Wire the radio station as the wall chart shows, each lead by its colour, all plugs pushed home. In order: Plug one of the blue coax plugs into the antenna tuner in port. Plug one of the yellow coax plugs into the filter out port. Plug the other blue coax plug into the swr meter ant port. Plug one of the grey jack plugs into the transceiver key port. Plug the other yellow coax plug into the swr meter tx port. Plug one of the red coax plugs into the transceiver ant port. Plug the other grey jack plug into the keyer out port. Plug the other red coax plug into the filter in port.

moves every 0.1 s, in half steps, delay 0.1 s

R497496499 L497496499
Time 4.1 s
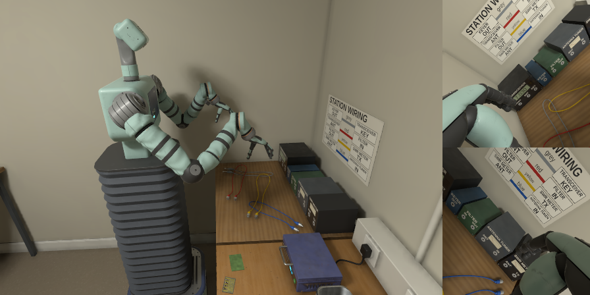C524 R538623497500600500599500510081t513490603i518589604m503590605e469609443 L500608580499600499401499489081t513510603i518411604m503410605e433615607

B500497500
B501488498
R499498496 B502476497
B503465496
B503456494
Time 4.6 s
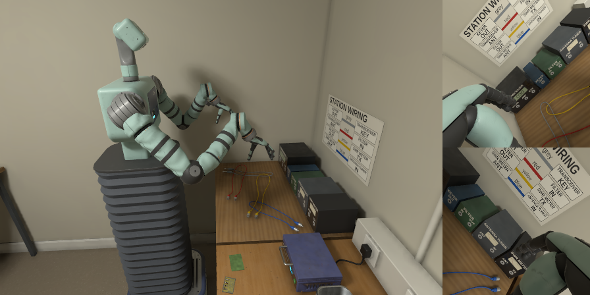C524 R539623488500600499600500510081t513490603i518589604m503590605e470609433 L502608572500600499400500490081t513510603i518411604m503410605e436615597

B504448493
B504441492
B504437492
B505435491
B505436491
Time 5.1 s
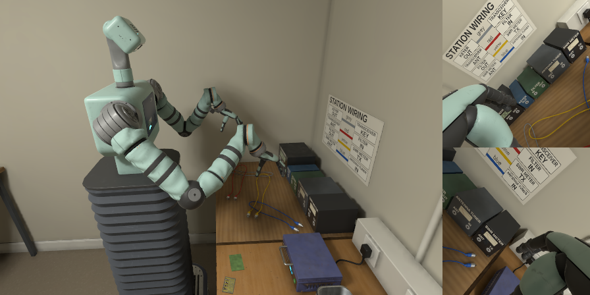C524 R544623450500600500600500507081t513490603i518589604m503590605e473609400 L509608535499600499400499493081t513510603i518411604m503410605e444615565

B504439492
B504444493
B504450494
B503459495
B502470496
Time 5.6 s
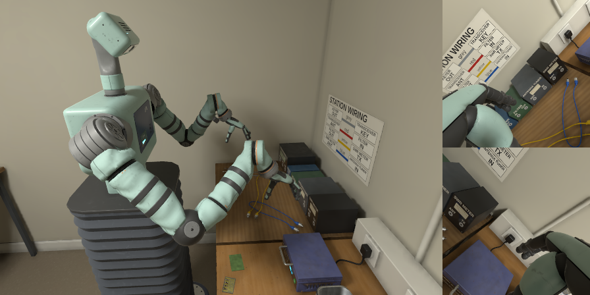C524 R548624417500600500600500504081t513490603i518589604m503590605e475609369 L515607502499600500400499496081t513510603i518411604m503410605e450615535

B501481497
hold
hold
hold
hold
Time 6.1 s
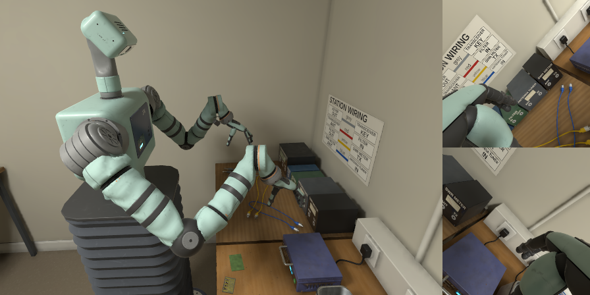C524 R548623413500600500600500504081t513490603i518589604m503590605e476609364 L515608499499600499400499496081t513510603i518411604m503410605e451615530

hold
hold
hold
hold
hold
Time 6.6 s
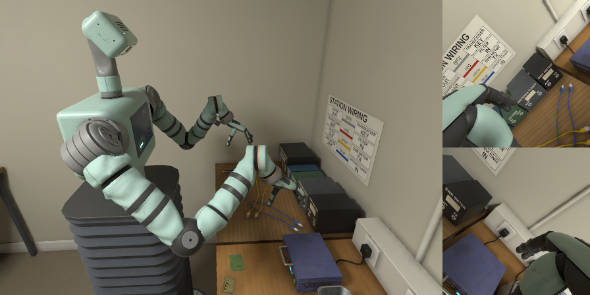C524 R548623412500600500600500503081t513490603i518589604m503590605e475609364 L516608498499600500400499496081t513510603i518411604m503410605e451615530

hold
hold
R502494499501500497500
R507490502504498492500
R513484506504496488500
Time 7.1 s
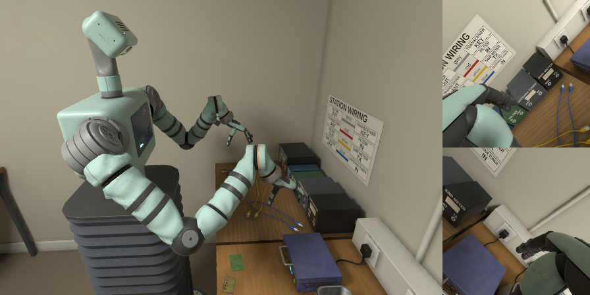C524 R549623413502600501600498504081t513490603i518589604m503590605e476609364 L516608499499600499400499496081t513510603i518411604m503410605e451615530

R516476511508496485500
R522468516510494480500e510486484
R528462520510490473500e511482477
R529454524511488469500e511480477
R530444528513484464500e511480477
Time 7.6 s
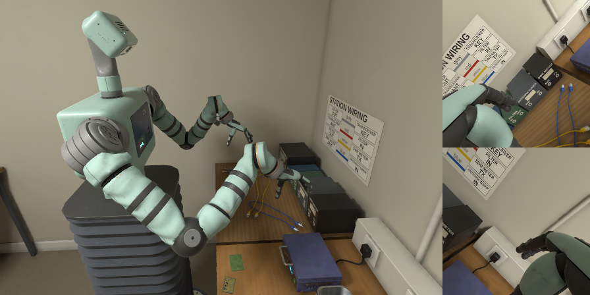C524 R557614419522597510597476510081t513490603i518589604m503590605e478605360 L516608499499600499400499496081t513510603i518411604m503410605e451615530

R529436530514480460500e512478473
R524428536513474456500e512474471
R518420541512470452500e512470471
R506414544510464448500e511468469
R490412547509458444500e510466465
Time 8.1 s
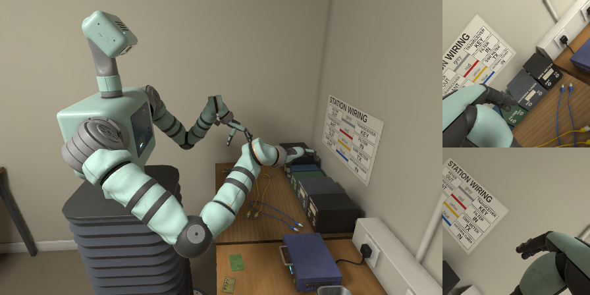C524 R564594430555578530573438528081t513490603i518589604m503590605e482597352 L516608499499600499400499496081t513510603i518411604m503410605e451615530

R474412549507452443500e509464463
R457418548505446444500e509460463
R437426546501442445500e507458464
R416440540497436446500e505456465
R401456531494432449500e503454463
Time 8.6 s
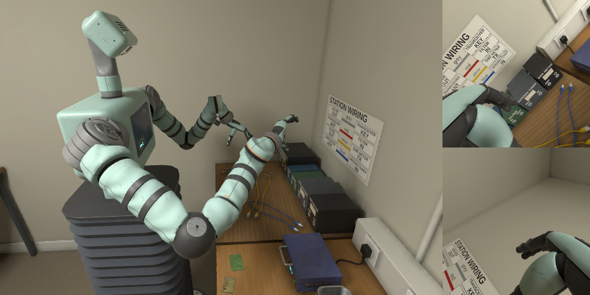C524 R551572444563545564512414549081t513490603i518589604m503590605e484586343 L516608499499600499400499496081t513510603i518411604m503410605e451615530

R389474520493428452500e503452465
R379496510486424456500e505450471
R379508498481424456500e508448479
R384526487474422454500e511448488
R395544482469422451500e520444504
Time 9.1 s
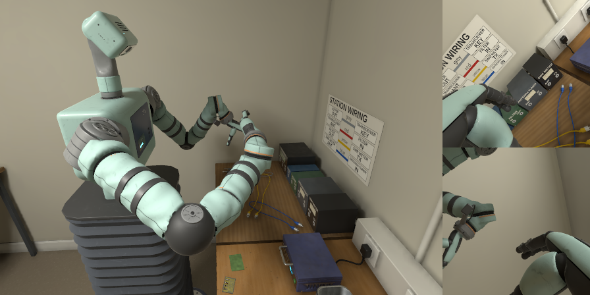C524 R518572446525536590442432544081t513490603i518589604m503590605e485573335 L516608499499600499400499496081t513510603i518411604m503410605e451615530

R414560476462422447500e529440518
R438570466457422445500
R466574454451424447500
R491566442443428449500
R514552432439434455500e534428560
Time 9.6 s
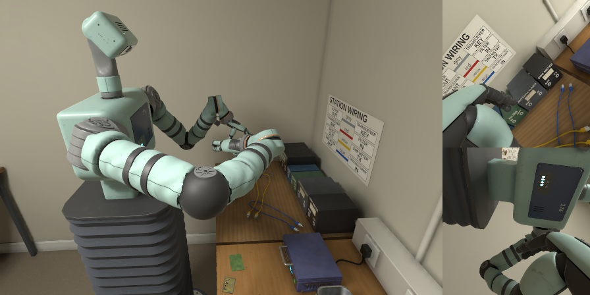C524 R504592434491568572401483503081t513490603i518589604m503590605e493556343 L516608499499600500400499496081t513510603i518411604m503410605e451615530

R529532427439442461500e528436560
R539510426439452467500e521432556
R546488428439464474500e513432553
R546472434442474477500e508434550
R541462445448484481500e505444547
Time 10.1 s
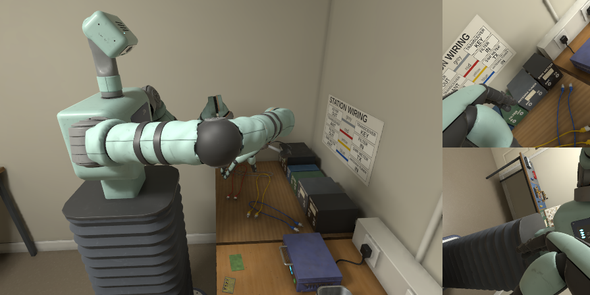C524 R515595413493597521406501466081t513490603i518589604m503590605e498538357 L516608499499600500400499496081t513510603i518411604m503410605e451615530

R534456455455490483500e500450540
R529458465461494485500e499458536
R522460472468498487500e499468530
R515466480475500489500e497474524
R508474487483502493500e498480520
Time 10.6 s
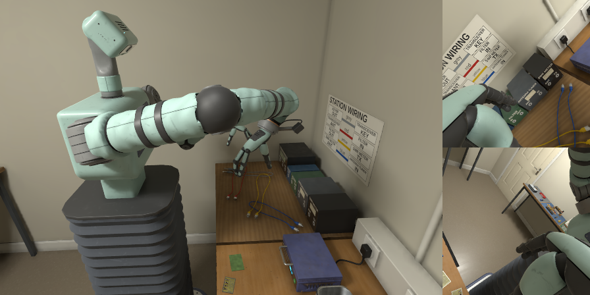C524 R523584402505599487407500462081t513490603i518589604m503590605e497528364 L516608499499600499400499496081t513510603i518411604m503410605e451615530

R504482492490502495500e500488513
R501492496
hold
hold
hold
hold
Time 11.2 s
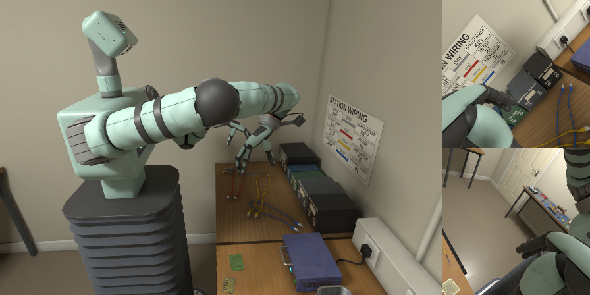C524 R524583402507598484407500463081t513490603i518589604m503590605e497526365 L516608499499600499400499496081t513510603i518411604m503410605e451615530

hold
R496496499
R495494497
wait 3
L499496498
L503498497501500497500
L508500493503498497500e507498502
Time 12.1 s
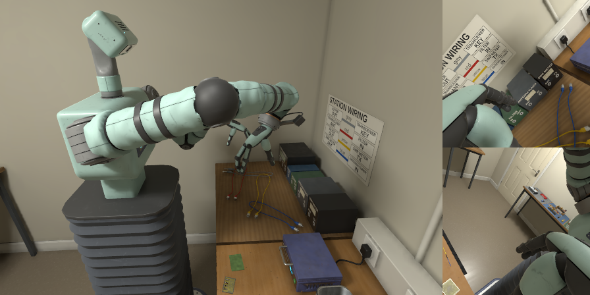C524 R523582401507598484407500463081t513490603i518589604m503590605e497526365 L516608499500600500400500496081t513510603i518411604m503410605e451615530

L513500489504496494500e510494505
L521500487505496490500e512492504
L529500484508498487500e511490503
L536500482511498484500e514488504
L542498480516498478500
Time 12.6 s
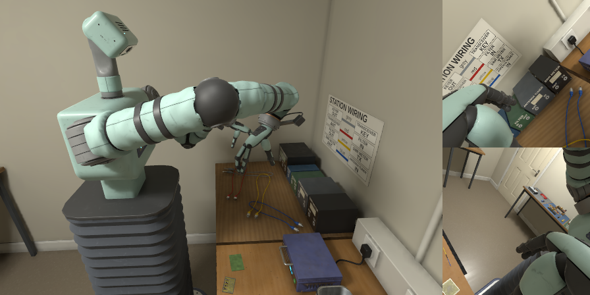C524 R523582401507598484407500463081t513490603i518589604m503590605e497526365 L523609496508600506401508494081t513510603i518411604m503410605e454613531

L548496478518502473500
L555488476522506465500
L564480471529512459500e525480506
L573470466538520454500e530478501
L581452459548530448500e536472501
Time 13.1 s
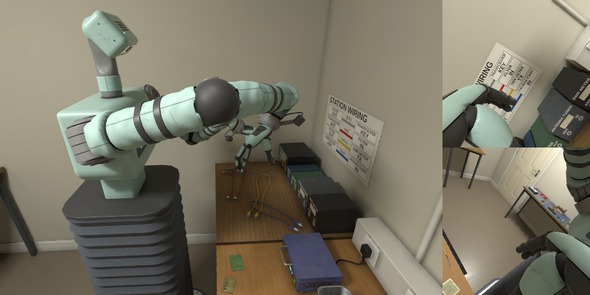C524 R523582401507598484407500463081t513490603i518589604m503590605e497526365 L540606490538589526408538504081t513510603i518411604m503410605e461608531

L588432448563540441500e542464501
L589414437577546439500e547460495
L581400427593548436500e550454492
L569396416606546432500e551450489
L553402405616544430500e551446488
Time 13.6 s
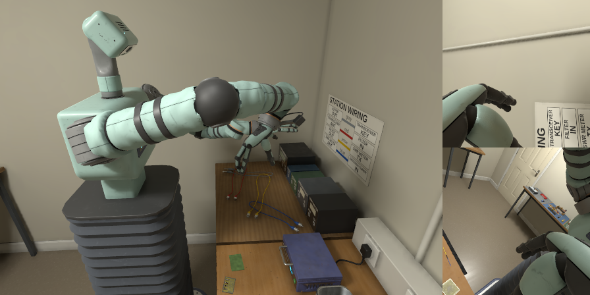C524 R523582401507598484407500463081t513490603i518589604m503590605e497526365 L565583474586526544450551570081t513510603i518411604m503410605e474597529

L537416395626540429500e549442484
L526438393634536427500e547440483
L516468396638534427500e542438482
L512500408643532430500e540438481
L513530430643532434500e536436480
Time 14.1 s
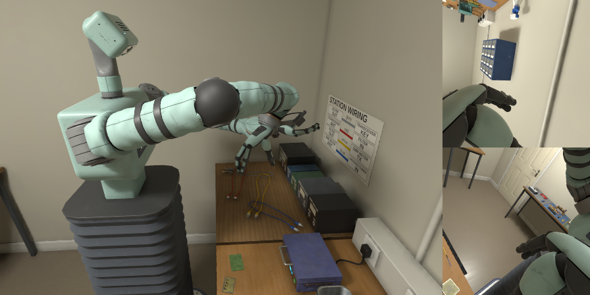C524 R523582401507598484407500463081t513490603i518589604m503590605e497526365 L574565444579441483486457589081t513510603i518411604m503410605e486581525

L515554457641532441500e532436477
L519570487641530448500e528434476
L520578517641530454500e525432475
L517580539639534461500e525428468
L511574560638536472500e522424463
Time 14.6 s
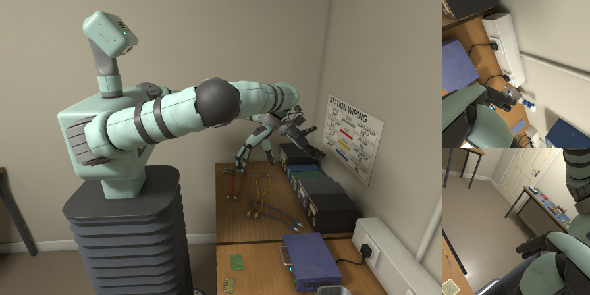C524 R523582401507598484407500463081t513490603i518589604m503590605e497526365 L578585437536492407459409492081t513510603i518411604m503410605e493563519

L503560575634536479500e519424460
L497542581622534485500e513430462
L495522580602530492500
L495504575585524495500
L498494570573518497500
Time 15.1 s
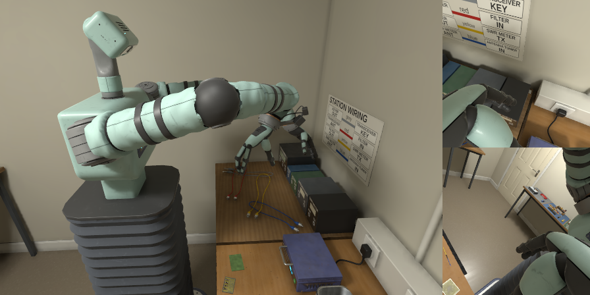C524 R523582401507598484407500463081t513490603i518589604m503590605e497526365 L579601458515581443433466434081t513510603i518411604m503410605e496545512

R496498501 L500486563561512499500
L498482553549508501500
L497482541536504501500
L496486527523502501500
L497490511511502501500
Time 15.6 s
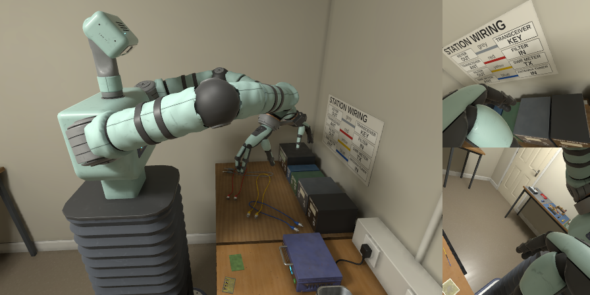C524 R523582401507598484407500463081t513490603i518589604m503590605e497526365 L579598475512598484427498431081t513510603i518411604m503410605e496537507

L497496503
L496498501
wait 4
L496496499
L493494498
hold
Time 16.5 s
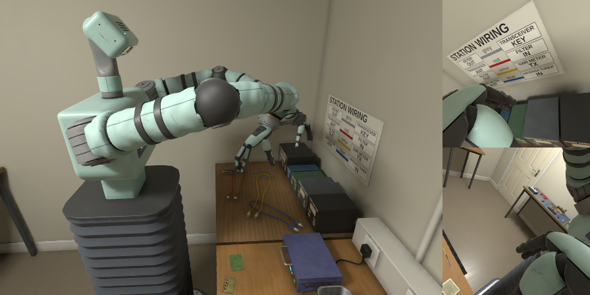C524 R523582401507598484407500463081t513490603i518589604m503590605e497526365 L579598476512598487427500432081t513510603i518411604m503410605e496536507

hold
hold
R498500501 L498500501
R498506501e501504508 L498506501e503512495
R497514499e501508508 L496514501e503518495
R496522499e501516508 L496522499e503526497
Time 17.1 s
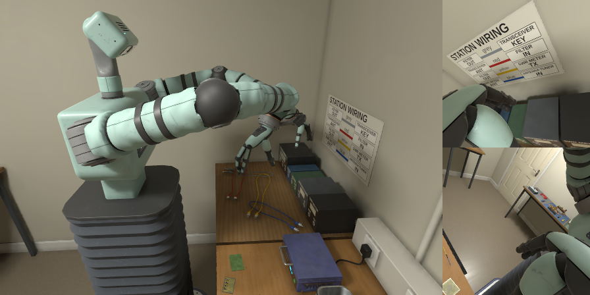C524 R523584401507598484407500463081t513490603i518589604m503590605e497527365 L579599476512598487427500432081t513510603i518411604m503410605e496538507

R496526501e502524506 L498526501e503532497
R498536501e504534505 L498534501e505538496
R497542499e506540504 L498542501e506542498
R497548499e506544504 L498548501e508546498
R498548501501500502500e508544504 L496548499e508548499
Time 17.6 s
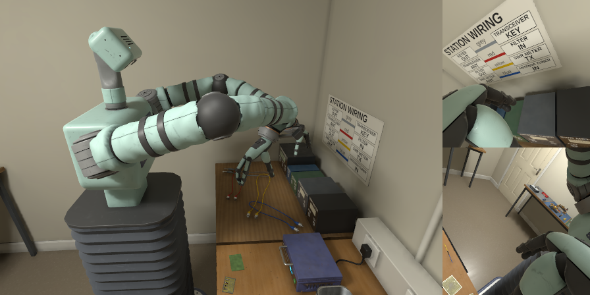C524 R524596401507598484407500463081t513490603i518589604m503590605e498537365 L579612476512598487427500432081t513510603i518411604m503410605e497548507

R497542499e507542502 L496540499e506542500
R496540499e506540500 L498538501500500500500e508540499
R496542501e508544499 L496544501e509546501
R498538501e509542501 L496540501e509542501
R498538501e508540499 L498536501e509540501
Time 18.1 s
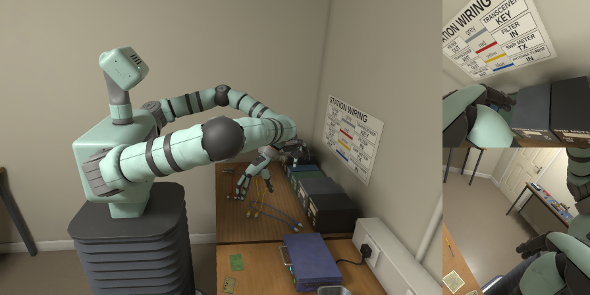C524 R524608401506599484407499463081t513490603i518589604m503590605e499548365 L579623476511599487427500432081t513510603i518411604m503410605e499558509

R497538499e510540499 L497536499e511540503
R497534499e510538499 L498534501e511536503
R496534499e510540499 L496536501e509538501
R496532501e511538501 L496532501e511538503
R498532501e511536501 L497532499501500502500e511536501
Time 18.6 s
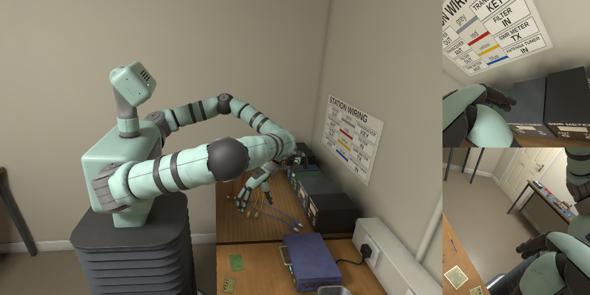C524 R524618401506599484407499463081t513490603i518589604m503590605e502558363 L579634476512599487427500432081t513510603i518411604m503410605e501567511

R497540499e512542498 L498540501e513540500
R497540499e512544498 L498540501e512540504
R498540501e514548498 L497540499e513542506
R498542501e516548497 L497540499e513542506
R497542499e516548497 L498540501e513542506
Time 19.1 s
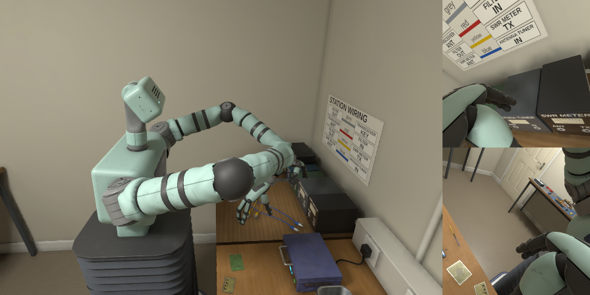C524 R524630401506599484407499463081t513490603i518589604m503590605e505570361 L579646476511599487427499432081t513510603i518411604m503410605e503578512

R496542499e516548497 L496540501e515544506
R496538501e516546497 L496538501e515542506
R498534501e514544498 L498536501e512538504
R497534499e514542498 L497536499e514538504
R497538499e516544497 L497536499e515540506
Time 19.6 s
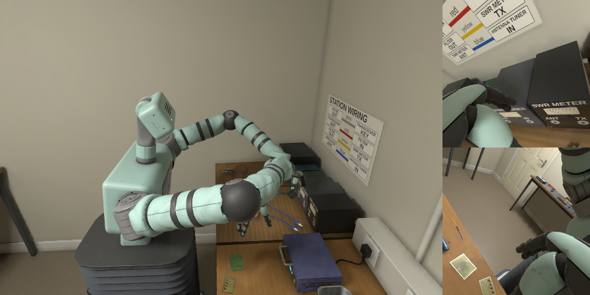C524 R524641401506599484407500463081t513490603i518589604m503590605e508582359 L579657476511599487427499432081t513510603i518411604m503410605e506587515

R496540501e518552496 L498540501e515544508
R498540501e520554496 L498540501e516546510
R497542499e519554494 L498540501e516546510
R496540499e519552494 L496538499e516544510
R496536501e520550496 L496534499e516544510
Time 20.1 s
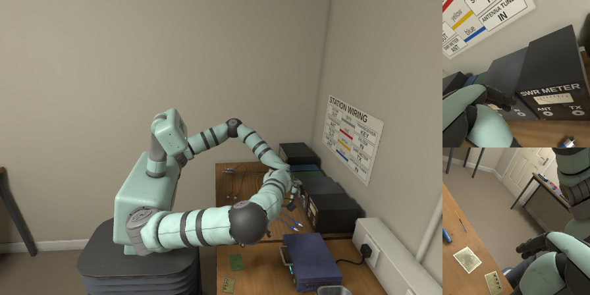C524 R524653401506599484407500463081t513490603i518589604m503590605e513596356 L579669476511599487427499432081t513510603i518411604m503410605e510598518

R496532499e518546496 L496528499e515538508
R496524499e513540496 L498520501499500498500e513532508
R496516499e512534498 L496516499e511530507
R496508501e508520499 Le506520504
R496500501499500498500e503504503
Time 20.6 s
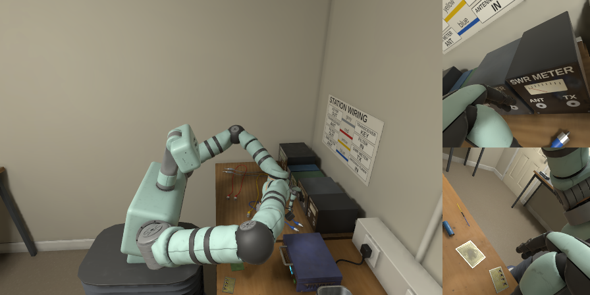C524 R524660401506599484407500463081t513490603i518589604m503590605e515605354 L579675476512598487427500432081t513510603i518411604m503410605e512605521

R494498500e503504503 L496496499
hold
hold
hold
L498502501
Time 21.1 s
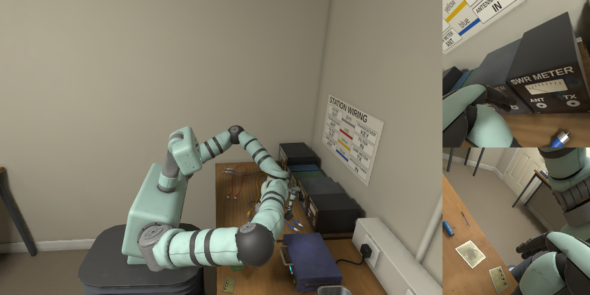C524 R523660401507598484407500463081t513490603i518589604m503590605e515605354 L579675476512599487427500432081t513510603i518411604m503410605e512605521

hold
Li501500500m501500500
Li502500500
Lm502500500
hold
hold
